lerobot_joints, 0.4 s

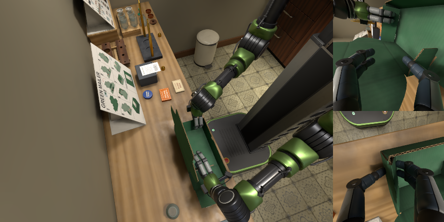R joints -32 4 84 -21 -102 -57, 422 -21 820, 1 25 -97, 5 97 26, 18, tips 0 -13 140, 12 22 145, -12 24 145. L joints 19 5 81 28 -91 -101, 493 177 894, 15 -92 -37, -5 36 -93, 61, tips 0 41 146, 12 -38 147, -12 -38 147. Torso joints 735. Base. Camera 629 297 1619, -9 -47 -88, -97 25 -4
{"right_j1.pos": -31.6, "right_j2.pos": 3.7, "right_j3.pos": 84.0, "right_j4.pos": -21.0, "right_j5.pos": -101.7, "right_j6.pos": -57.2, "right_grip.pos": 15, "right_thumb_x.pos": 0.0, "right_thumb_y.pos": -12.6, "right_thumb_z.pos": 140.0, "right_index_x.pos": 11.5, "right_index_y.pos": 22.0, "right_index_z.pos": 145.4, "right_middle_x.pos": -11.5, "right_middle_y.pos": 23.6, "right_middle_z.pos": 145.4, "left_j1.pos": 19.5, "left_j2.pos": 4.8, "left_j3.pos": 80.6, "left_j4.pos": 28.0, "left_j5.pos": -90.8, "left_j6.pos": -101.5, "left_grip.pos": 48, "left_thumb_x.pos": 0.0, "left_thumb_y.pos": 40.5, "left_thumb_z.pos": 145.9, "left_index_x.pos": 11.5, "left_index_y.pos": -37.6, "left_index_z.pos": 146.8, "left_middle_x.pos": -11.5, "left_middle_y.pos": -37.6, "left_middle_z.pos": 146.8, "t1.pos": 735.3, "forward.pos": 0.0, "left.pos": 0.0, "turn_left.pos": 0.0}

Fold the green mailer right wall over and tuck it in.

{"right_j1.pos": -34.1, "right_j2.pos": 5.7, "right_j3.pos": 80.9, "right_j4.pos": -24.3, "right_j5.pos": -103.7, "right_j6.pos": -56.6, "right_grip.pos": 22, "right_thumb_x.pos": 0.0, "right_thumb_y.pos": -22.0, "right_thumb_z.pos": 144.3, "right_index_x.pos": 11.5, "right_index_y.pos": 22.0, "right_index_z.pos": 146.5, "right_middle_x.pos": -11.5, "right_middle_y.pos": 24.5, "right_middle_z.pos": 146.4, "left_j1.pos": 19.6, "left_j2.pos": 5.1, "left_j3.pos": 78.8, "left_j4.pos": 28.6, "left_j5.pos": -89.9, "left_j6.pos": -102.2, "left_grip.pos": 67, "left_thumb_x.pos": 0.0, "left_thumb_y.pos": 63.0, "left_thumb_z.pos": 144.3, "left_index_x.pos": 11.5, "left_index_y.pos": -38.4, "left_index_z.pos": 146.7, "left_middle_x.pos": -11.5, "left_middle_y.pos": -38.4, "left_middle_z.pos": 146.7, "t1.pos": 734.5, "forward.pos": 0.0, "left.pos": 0.0, "turn_left.pos": 0.0}
